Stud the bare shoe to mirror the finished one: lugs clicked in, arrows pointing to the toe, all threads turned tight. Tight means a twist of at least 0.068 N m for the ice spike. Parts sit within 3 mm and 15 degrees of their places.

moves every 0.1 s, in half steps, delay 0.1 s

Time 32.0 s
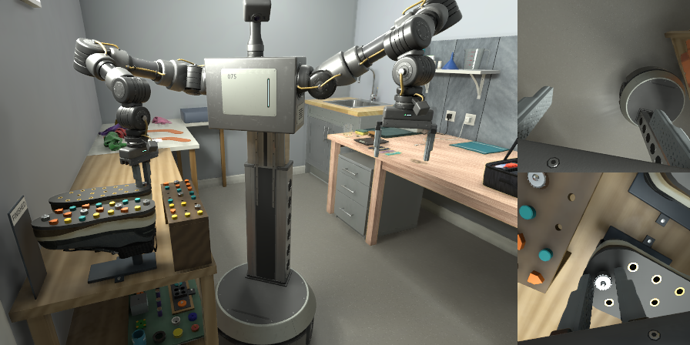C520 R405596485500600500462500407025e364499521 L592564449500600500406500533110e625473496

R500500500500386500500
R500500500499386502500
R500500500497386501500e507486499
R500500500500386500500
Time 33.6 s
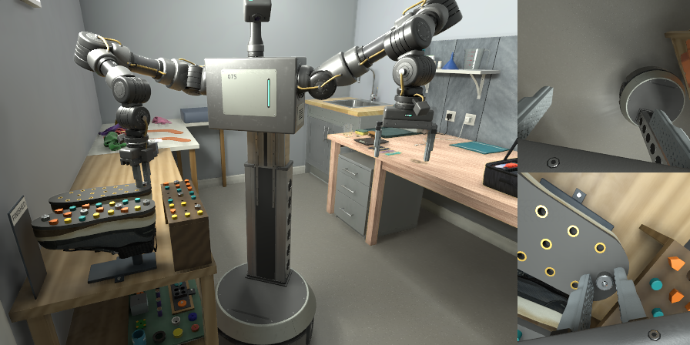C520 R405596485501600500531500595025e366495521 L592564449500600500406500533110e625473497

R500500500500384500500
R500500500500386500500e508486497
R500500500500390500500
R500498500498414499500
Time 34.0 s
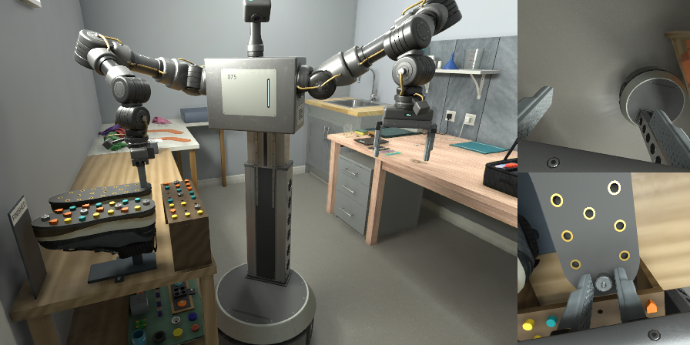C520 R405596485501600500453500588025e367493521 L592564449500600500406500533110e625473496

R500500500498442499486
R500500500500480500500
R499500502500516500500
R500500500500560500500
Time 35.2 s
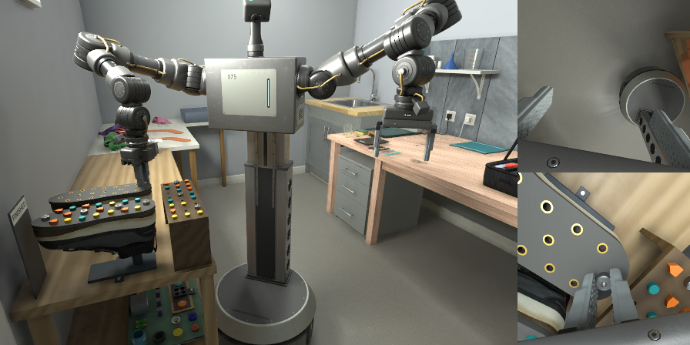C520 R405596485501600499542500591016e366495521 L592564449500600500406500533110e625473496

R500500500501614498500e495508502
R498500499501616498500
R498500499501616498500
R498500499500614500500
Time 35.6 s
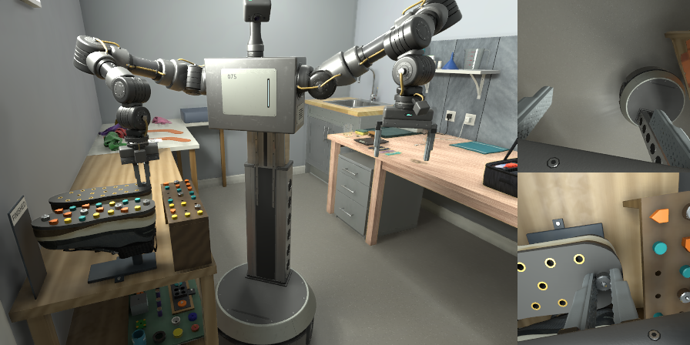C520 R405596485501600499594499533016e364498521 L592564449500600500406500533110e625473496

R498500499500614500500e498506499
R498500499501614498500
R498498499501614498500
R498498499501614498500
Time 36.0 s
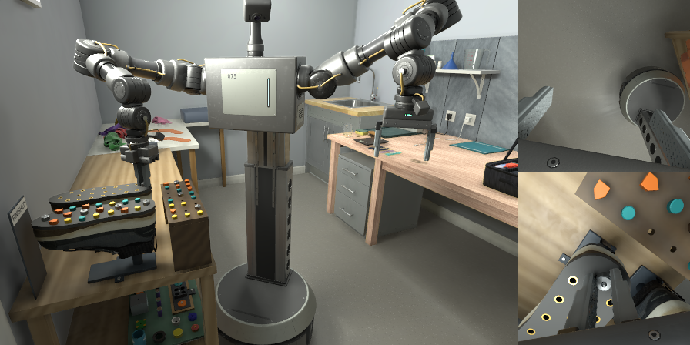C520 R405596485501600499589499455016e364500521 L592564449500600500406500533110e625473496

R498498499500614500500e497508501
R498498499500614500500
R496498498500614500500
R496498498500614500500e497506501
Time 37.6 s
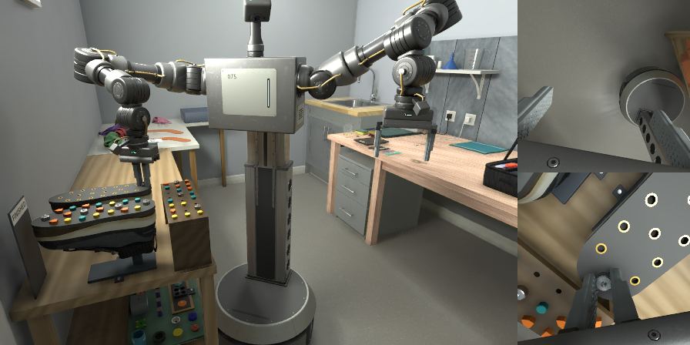C520 R405596485500600500403500522016e362505522 L592564449500600500406500533110e625473496

hold
R499500502500486500510e503492499
R499500502500468500509
R499500502499436502500
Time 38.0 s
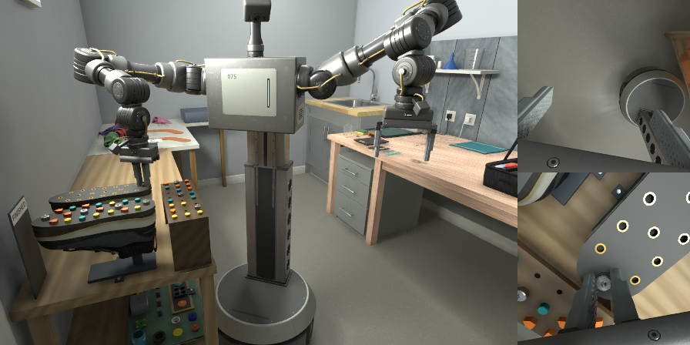C520 R405596485501600499402501520016e362505522 L592564449500600500406500533110e625473496

R500500500499406502500
R500500500500390500500e505488498
R500500500500390500500
R500500500499390502500
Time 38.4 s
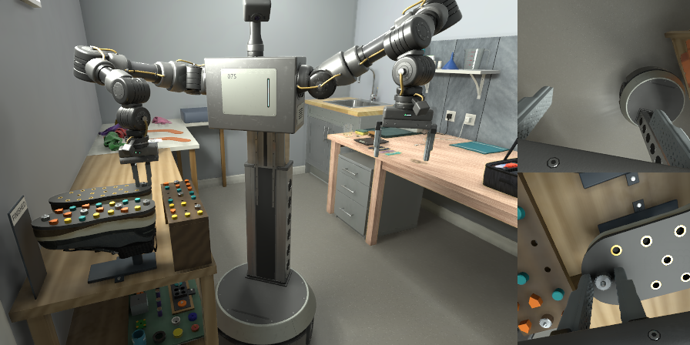C520 R405596485501600500407501464025e362503522 L592564449500600500406500533110e625473496

R500500500499390502500e505488498
R500500500500388500500
R500498500500388500500
R499500502500388500500e505490498
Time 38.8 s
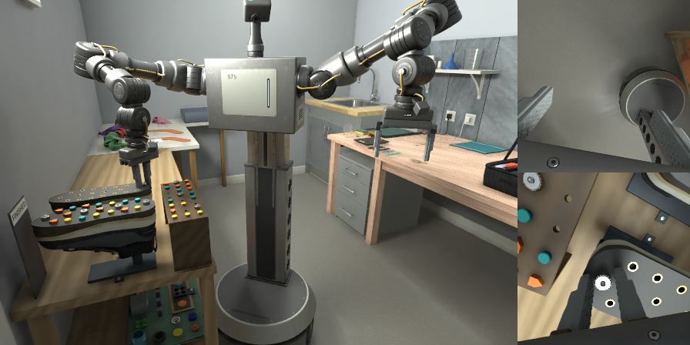C520 R405596485501600500458500409025e363501522 L592564449500600500406500533110e625473496

R499500502499388502500
R500500500499388502500
R500500500500388500500e505490498
R500500500500390500500
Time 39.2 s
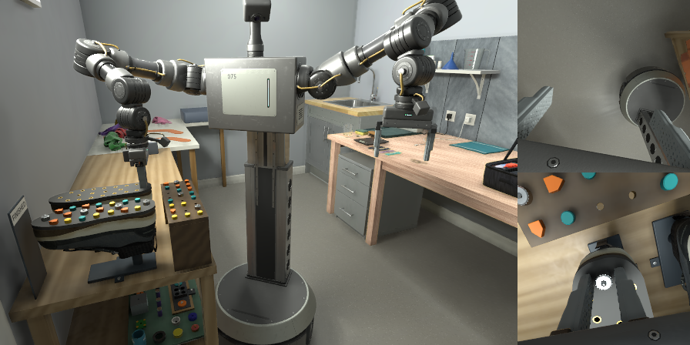C520 R405596485500600500535500406025e364499521 L592564449500600500406500533110e625473496

R500498500498390499500
R500500500498390499500e507486499
R497500501500388500500
R500498500499388502500
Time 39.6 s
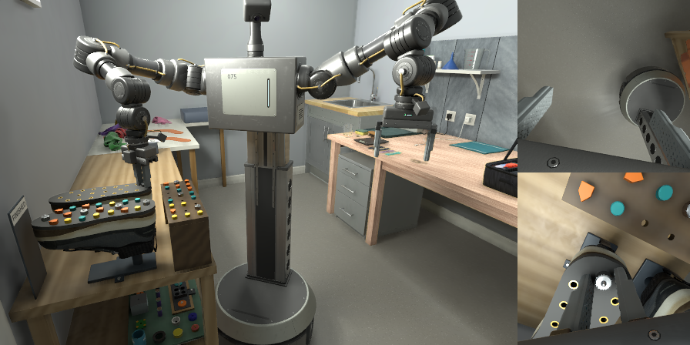C520 R405596485501600500591499457025e365497521 L592564449500600500406500533110e625473496

R500500500499390502500
R500500500500390500500e508488497
R500500500500390500500
R500498500498388499500e497504503
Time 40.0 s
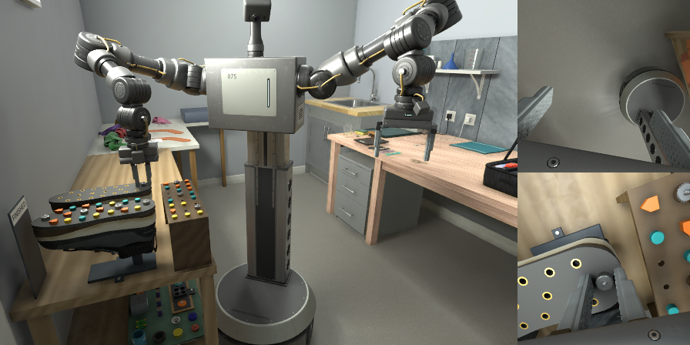C520 R405596485500600500594500533025e366495520 L592564449500600500406500533110e625473496

R499500502500390500500
R499500502500388500500
R500500500500388500500
R500500500500388500500
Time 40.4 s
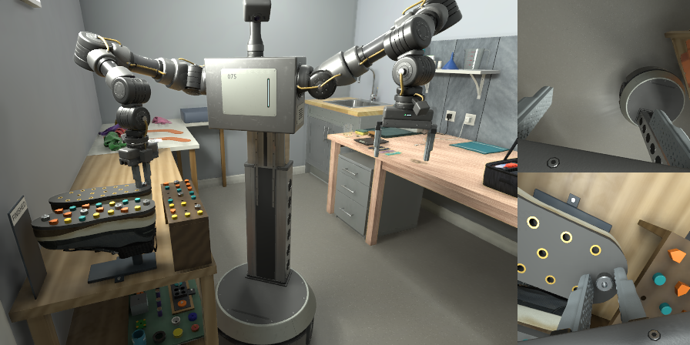C520 R405596485501600500544500590025e366495521 L592564449500600500406500533110e625473496

R500500500500394500500e495508502
R500500500500416500500
R499500502500444500485
R500500500500480500500
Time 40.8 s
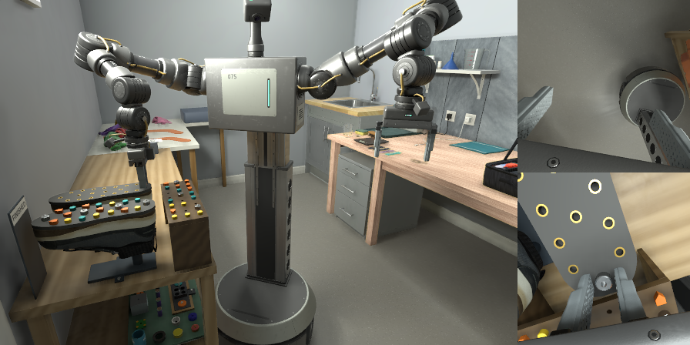C520 R405596485501600500474500597025e366495521 L592564449500600500406500533110e625473496

R500500500500514500500
R500500500500556500500
R500500500500590500500
R500500500500608500493
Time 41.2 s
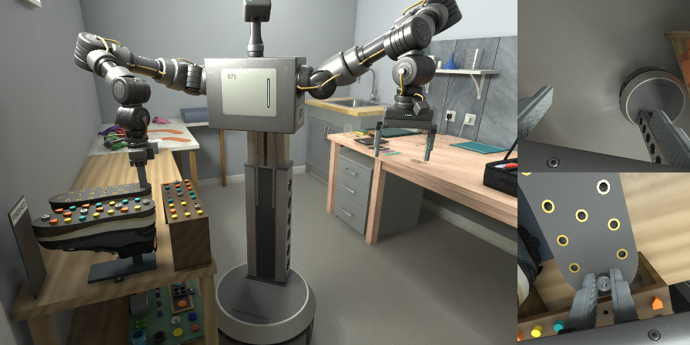C520 R405596485501600500479500598016e366496521 L592564449500600500406500533110e625473496

R500500500500610500500
R500500500500610500500e495508502
R501500498500610500500
R501500498500610500500
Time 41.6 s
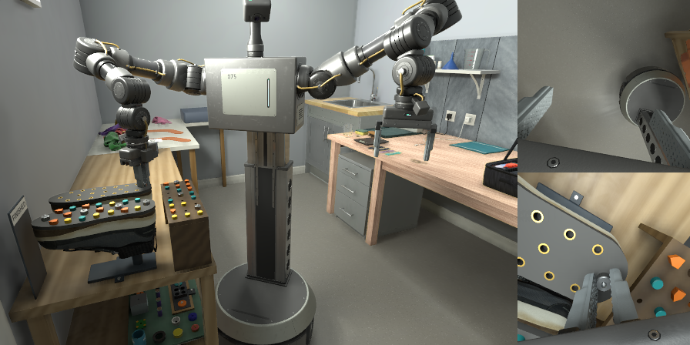C520 R405596485501600500553500585016e364498521 L592564449500600500406500533110e625473496

R501500498500612500500
R499500497500612500500e495508502
R498500499500610500500
R498500499500610500500
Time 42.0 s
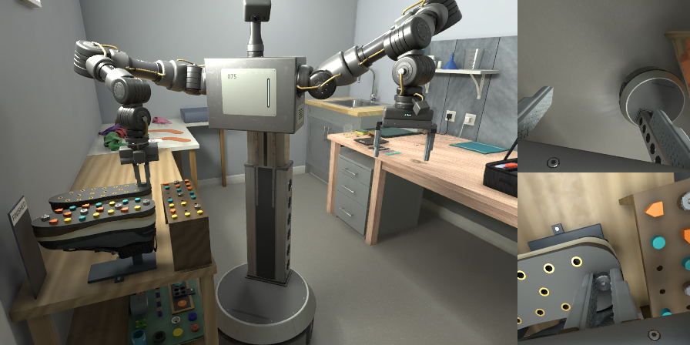C520 R405596485500600500597500523016e364501521 L592564449500600500406500533110e625473496

R497500501500612500500e495508502
R497500501501612498500
R499500502501612498500
R499500502500610500500e497508501
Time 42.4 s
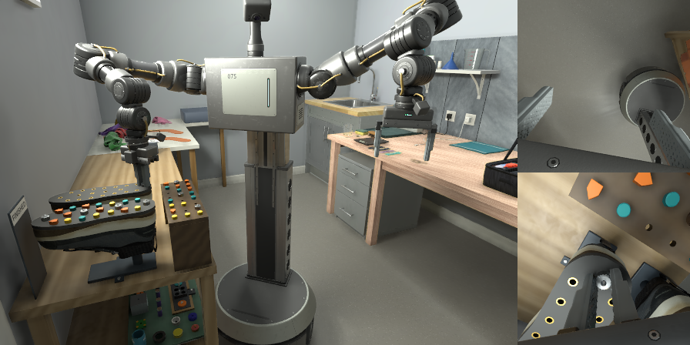C520 R405596485501600500586499449016e363502522 L592564449500600500406500533110e625473496

R500500500500610500500
R500500500500612500500e500502500
R500500500501612498500e504488500
R500500500501612498500
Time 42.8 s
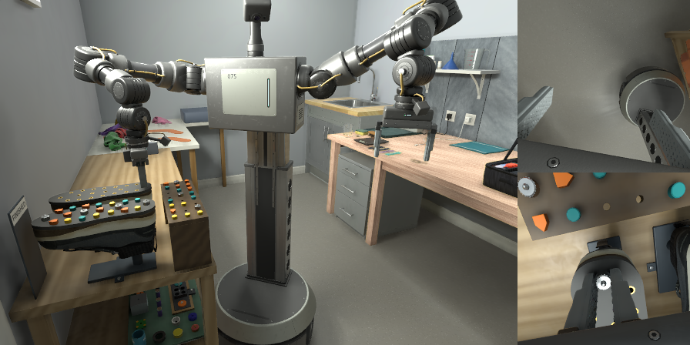C520 R405596485500600500526499404016e362504522 L592564449500600500406500533110e625473496

R500500500501612498500
R500500500500612500500e495506502
R500500500500612500500
R500500500500612500500e503500497
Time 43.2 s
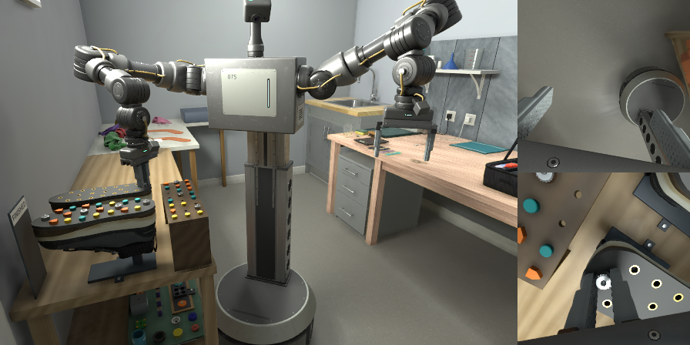C520 R405596485501600500452500412016e362504522 L592564449500600500406500533110e625473496

R500500500500612500500e505488498
R498500499500612500500
R498500499501608498500e499500502
R498500499501588498500
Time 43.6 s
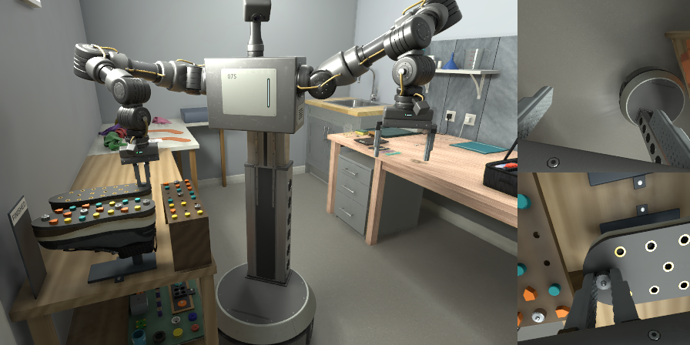C520 R405596485500600500404500471016e363503522 L592564449500600500406500533110e625473496

R498500499500564500500
R498500499500540500500
R497500501500524500500
R499500502500512500500
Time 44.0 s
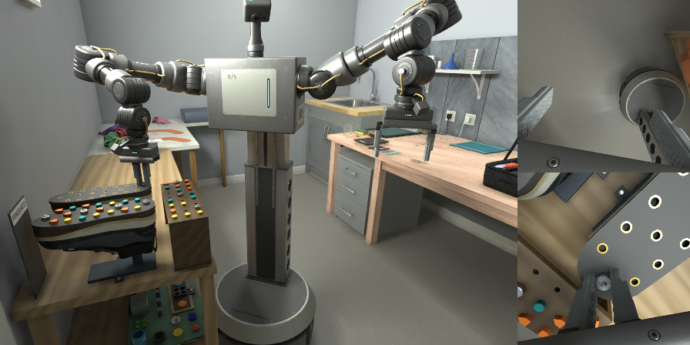C520 R405596485501600500402501519016e362504522 L592564449500600500406500533110e625473497

hold
hold
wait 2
R497500501501502498510
R497502501501502498508
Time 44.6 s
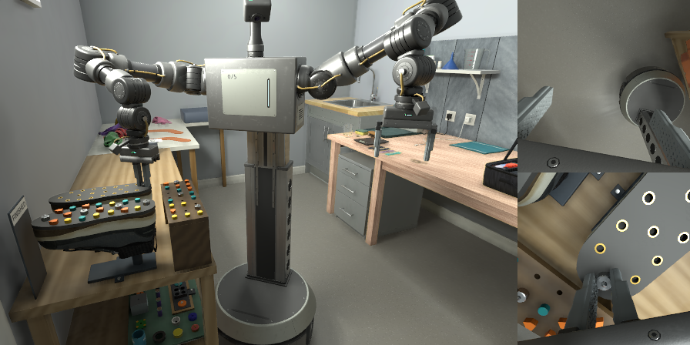C520 R405596485500600499403500524016e362504522 L592564449500600500406500533110e625473497

R497500501500500500500
R500498500
R502488501
R502480501
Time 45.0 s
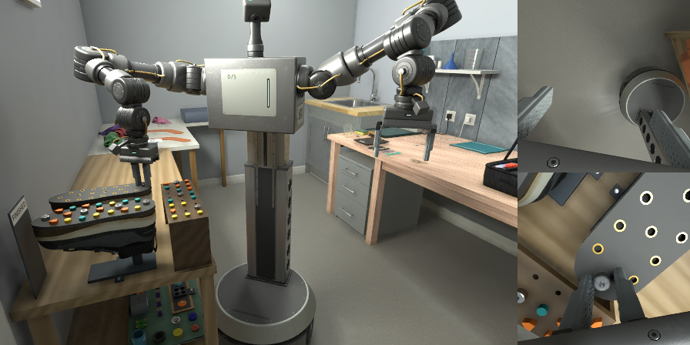C520 R405596485500600500403500524024e362504522 L592564449500600500406500533110e625473496

R503474499
R505476498500496500500
R517484490500480500500
R535494480500458500500e530486471
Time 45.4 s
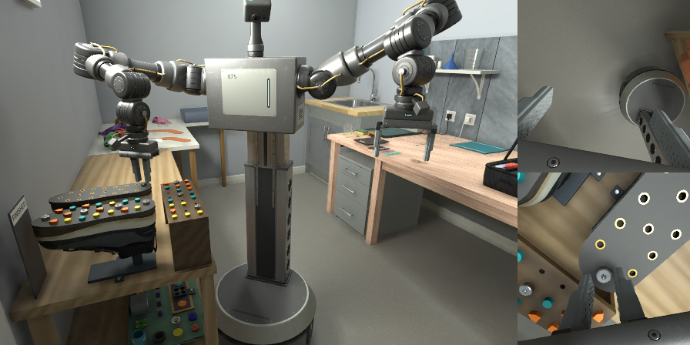C520 R405592485500600500403500523024e363501522 L592564449500600500406500533110e625473496

R558500466500434500500e548488453
R575502456500416500500e565492441
R586506452500404500500e575494436
R586510452500400500500
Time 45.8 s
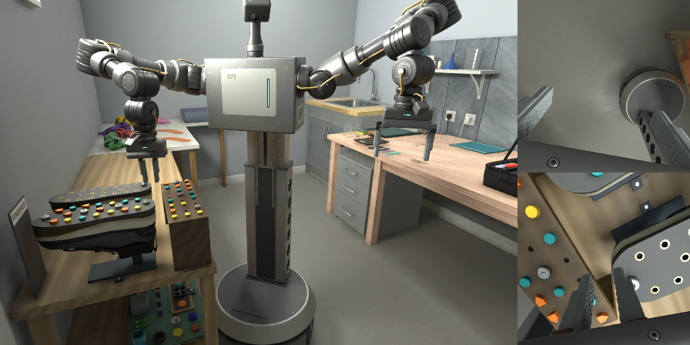C520 R415591479500600500402500482024e371499514 L592564449500600500406500533110e625473496

R586514452500400500500
R586514452498402499500
R583516453498402499500e588498453
R583516453498402499500
